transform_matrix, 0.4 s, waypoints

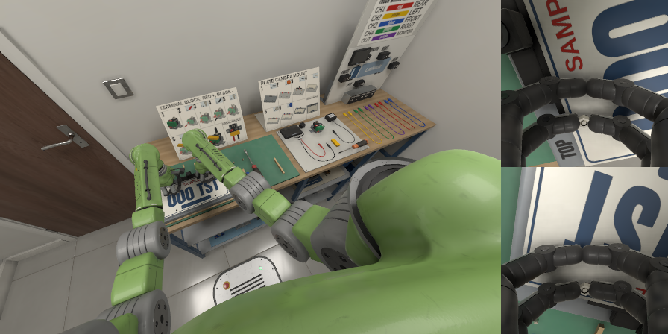R 568 -15 54, -8 -3 -100, -32 95 0, 0, tips 19 -8 130, 18 5 130, -18 11 130, -18 -11 130. L 580 151 54, -2 -8 -100, -96 28 0, 0, tips 18 8 130, 18 -5 130, -18 -11 130, -18 11 130. Base. Camera 100 -28 769, 52 -22 -82, -39 -92 0
right matrix: -0.943 -0.322 -0.085 0.568 -0.320 0.947 -0.026 -0.015 0.088 0.003 -0.996 0.054; gripper: 0.000; thumb: 0.019 -0.008 0.130; index: 0.018 0.005 0.130; middle: -0.018 0.011 0.130; ring: -0.018 -0.011 0.130
left matrix: -0.281 -0.959 -0.019 0.580 -0.956 0.282 -0.084 0.151 0.086 -0.005 -0.996 0.054; gripper: 0.000; thumb: 0.018 0.008 0.130; index: 0.018 -0.005 0.130; middle: -0.018 -0.011 0.130; ring: -0.018 0.011 0.130
base: 0.000 0.000 0.000

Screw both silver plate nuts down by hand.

right matrix: -0.810 0.580 -0.079 0.570 0.578 0.814 0.053 0.002 0.095 -0.003 -0.995 0.053; thumb: 0.019 -0.006 0.129; index: 0.018 0.002 0.129; middle: -0.018 0.007 0.129; ring: -0.018 -0.009 0.129
left matrix: -0.938 -0.336 -0.084 0.568 -0.334 0.942 -0.030 0.163 0.089 0.000 -0.996 0.053; thumb: 0.018 0.006 0.129; index: 0.018 -0.003 0.129; middle: -0.018 -0.008 0.129; ring: -0.018 0.008 0.129
